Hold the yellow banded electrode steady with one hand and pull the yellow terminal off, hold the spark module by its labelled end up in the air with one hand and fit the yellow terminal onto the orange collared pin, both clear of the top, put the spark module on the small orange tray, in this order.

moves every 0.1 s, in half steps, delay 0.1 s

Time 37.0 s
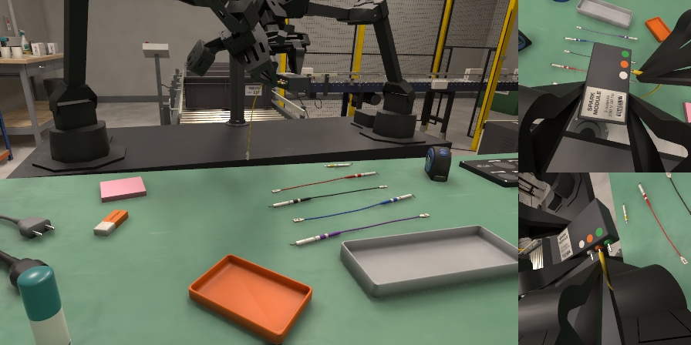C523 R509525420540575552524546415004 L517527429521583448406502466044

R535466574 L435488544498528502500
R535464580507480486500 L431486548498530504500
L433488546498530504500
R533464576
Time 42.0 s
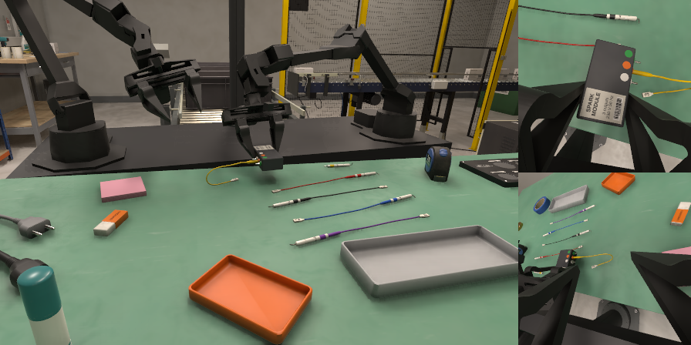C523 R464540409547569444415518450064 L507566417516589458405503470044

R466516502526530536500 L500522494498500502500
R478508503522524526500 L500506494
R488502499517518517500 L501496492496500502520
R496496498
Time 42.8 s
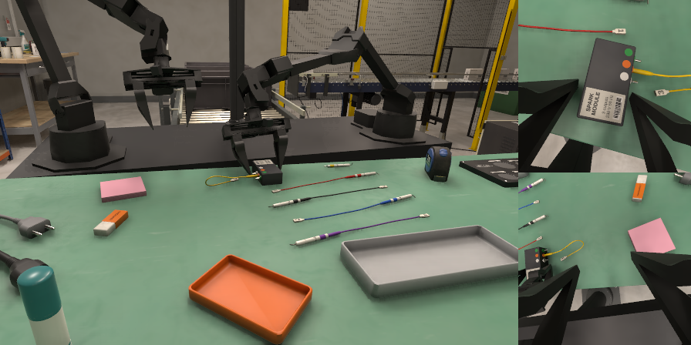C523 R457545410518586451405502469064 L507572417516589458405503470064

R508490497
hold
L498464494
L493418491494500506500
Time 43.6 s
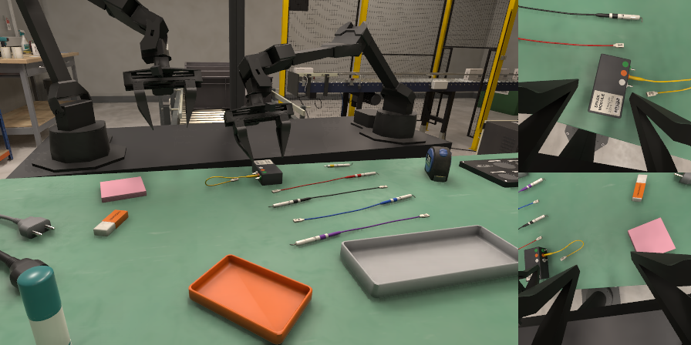C523 R457545410517586451405502469064 L509561418516589458404503471064

R568498508 L629394550
R607510517498496494500 L647420558
R637518525498496496500 L650434564
R651524528498496498500 L650442568
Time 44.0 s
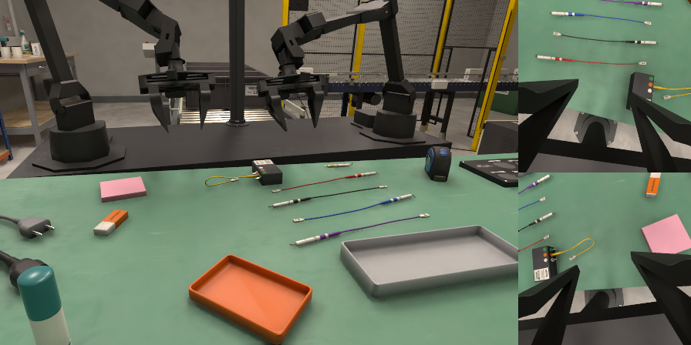C523 R466547411518586451405502469064 L528549427515589457404503472064

R655524528498496500500 L638448565496498506500
R655526528498500500500 L620452558
R645522525 L593460544
R627518522498502498500 L566466530
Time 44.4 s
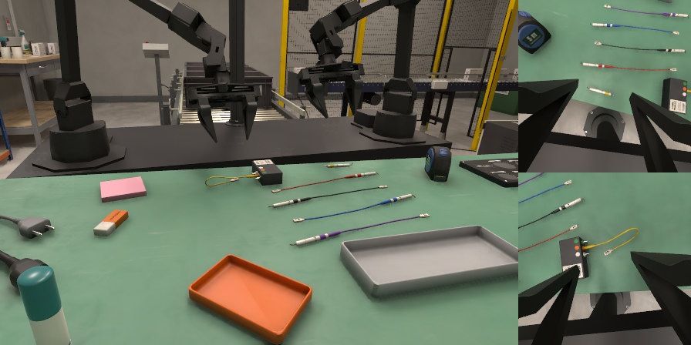C523 R490553416517586451405501468064 L550544437515589458404502470064

R601512519 L541474519496500504500
R573504513 L521478509
R548498509
R530492504
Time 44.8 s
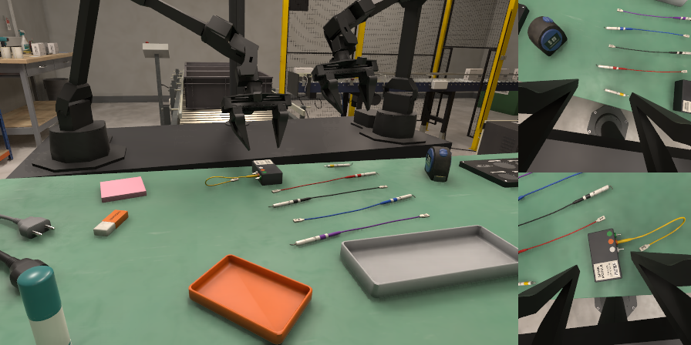C523 R504557419516585451405500468064 L556542440515589458405502470064

R518488501
hold
hold
hold
R504508494500504496500
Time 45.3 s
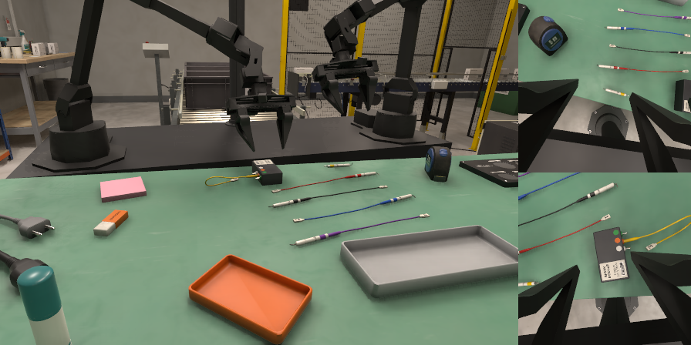C523 R506557419516586451405500468064 L557542440515589458405502470064

R499530488500508498500
R497548486500510498500
R495556486498508500496
R497546490498506498500
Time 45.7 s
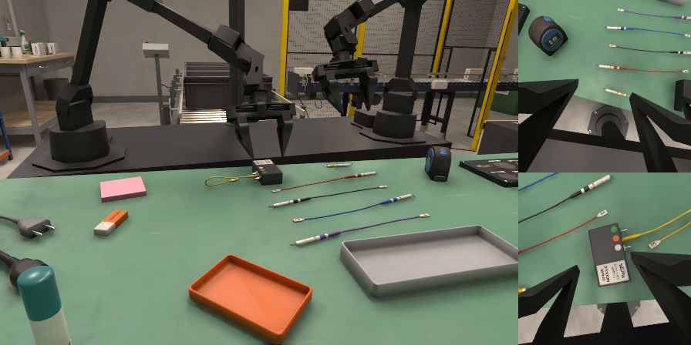C523 R505564418514586450404500473060 L557542440515589458405502470064

R500532494
R500516496
hold
R502498496
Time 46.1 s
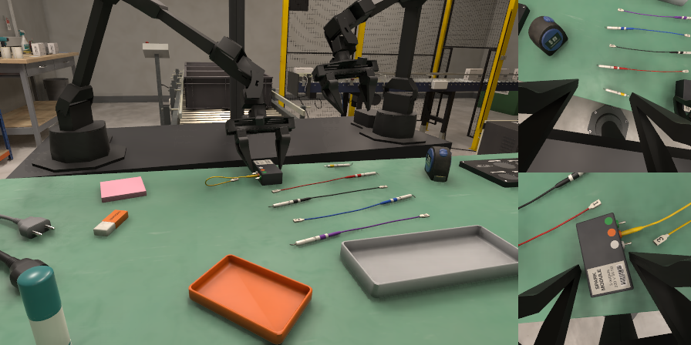C523 R505569417514585450403501474060 L557542440515589458405502470064

hold
R502494496500500498470
hold
hold
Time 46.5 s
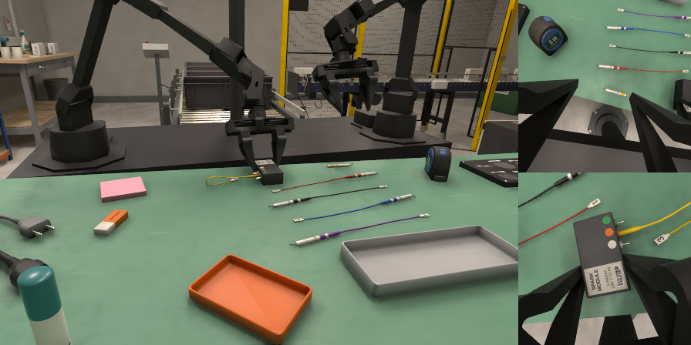C523 R505569417514585450403500474043 L557542440515589458405502470064

hold
hold
hold
R504466496499502492500
R507436492497502484500
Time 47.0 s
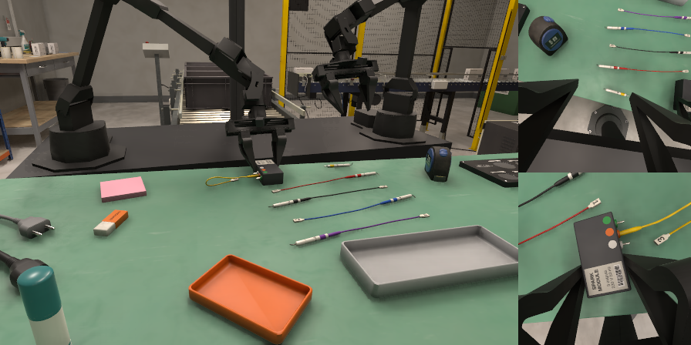C523 R505569417514585450403501474043 L557542440515589458405502470064

R508402472484494467500
R509372447469484450500
R506368408460476439500
R500380378460472439500
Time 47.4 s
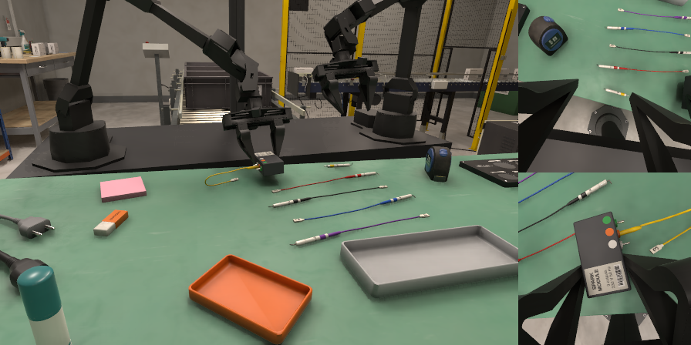C523 R505562415524580445404509472043 L557542440515589458405502470064

R495398355467470448500
R494410347475468456500
R496424345484468469500
R500432348489468477500
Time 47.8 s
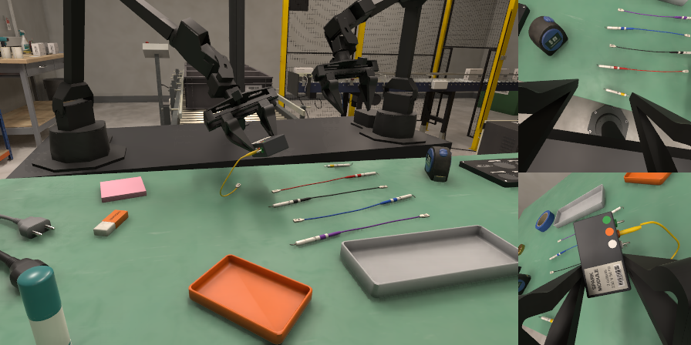C523 R505549394552559438415530457043 L557542440515589458405502470064

R499434356491468485500
R501428362491470489500
R501436368488470493500
R500438370486470493500
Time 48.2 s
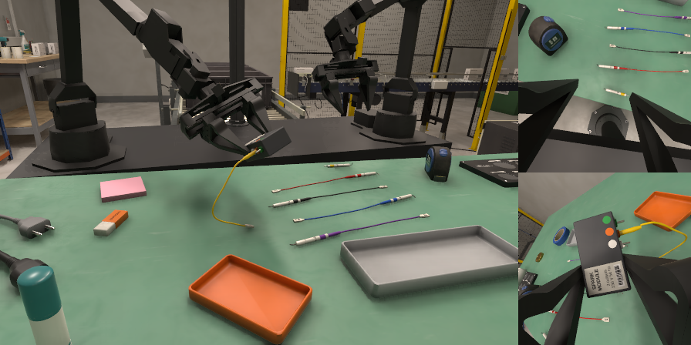C523 R503541370567552446426536443043 L557542440515589458405502470064

R499436364484470493500
R497434358482470495500
R496440349482468501500
R494456349483468513500
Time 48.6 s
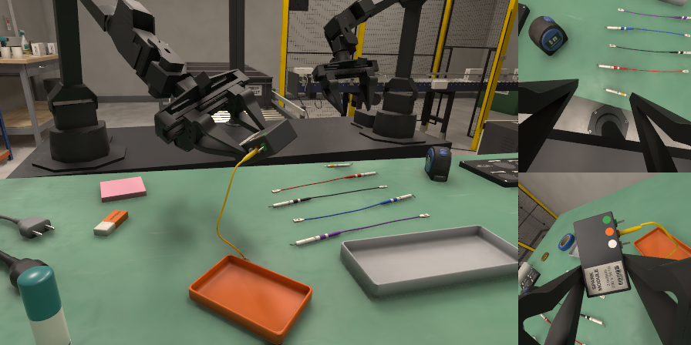C523 R503535350576548455437532429043 L557542440515589458405502470064

R492500369488468529500
R493546397495472546500
R498580440500476558500
R504590472502480562500
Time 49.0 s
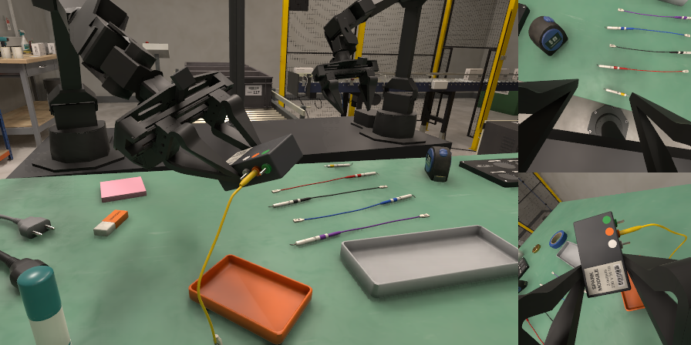C523 R501539326574559468447521418043 L557542440515589458405502470064

R505578492500486558500
R506560498497492548500
R506536498496496536500
R504514494494500524500
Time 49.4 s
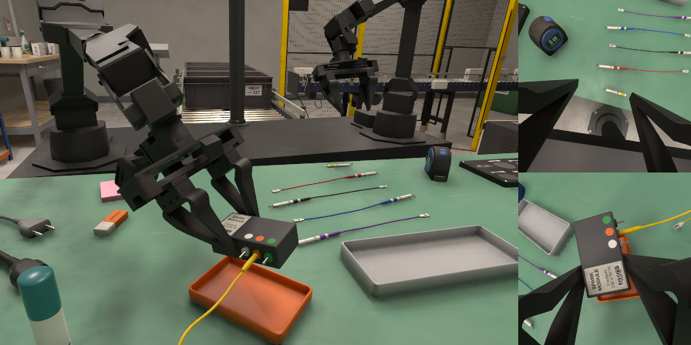C523 R501554325555579475448509415043 L557542440515589458405502470064

R503494492
hold
hold
hold
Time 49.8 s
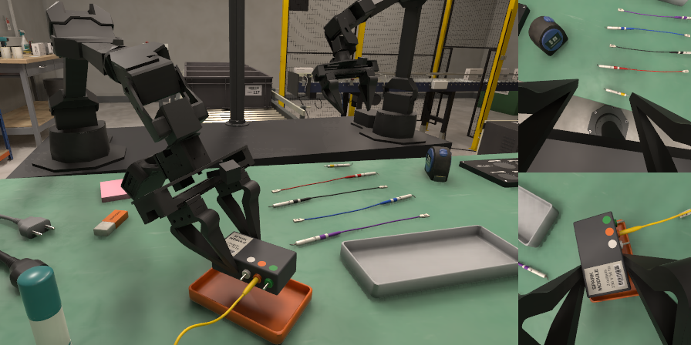C523 R500559325546585475448503415043 L557542440515589458405502470064

hold
hold
hold
hold
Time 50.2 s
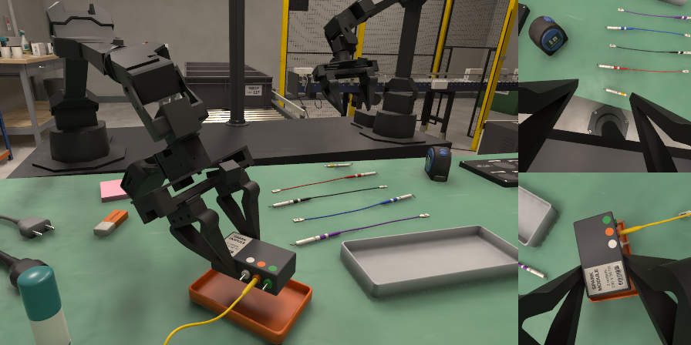C523 R500559325545585474448502415043 L557542440515589458405502470064

hold
hold
hold
hold
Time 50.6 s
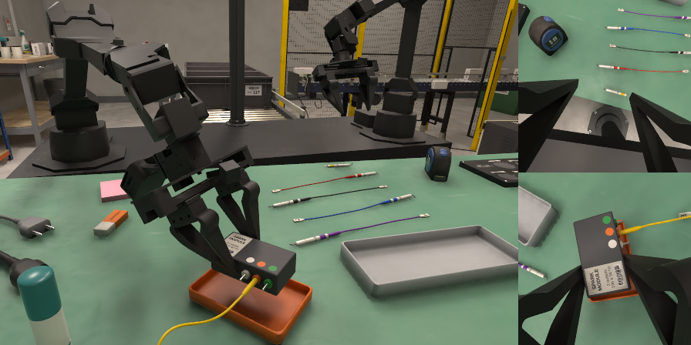C523 R500559325545585474448502415043 L557542440515589458405502470064

hold
hold
hold
hold
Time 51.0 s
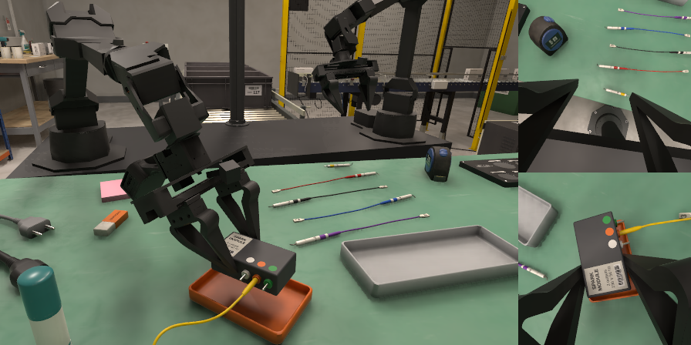C523 R500559325545585474448502415043 L557542440515589458405502470064

hold
hold
hold
hold
